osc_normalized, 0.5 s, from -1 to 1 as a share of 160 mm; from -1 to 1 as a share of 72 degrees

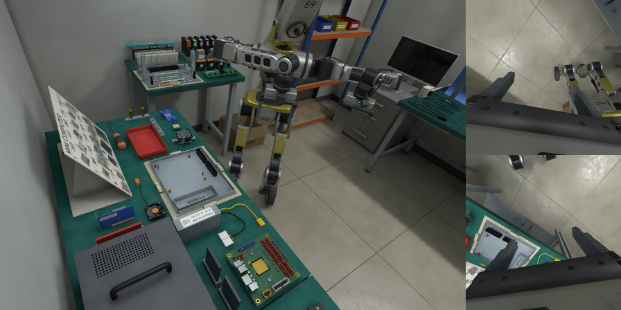R 482 -3 258, 0 0 -100, 0 100 0, 110. L 339 331 220, 0 0 -100, -34 -94 0, 110. Base. Camera 1367 -96 777, -76 -3 -64, -15 98 13

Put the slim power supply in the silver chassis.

[0.000, 0.000, 0.000, 0.000, 0.000, 0.000, -1.00, 0.000, 0.000, 0.000, 0.000, 0.000, 0.000, -1.00, 0.757, 0.001, 0.001]
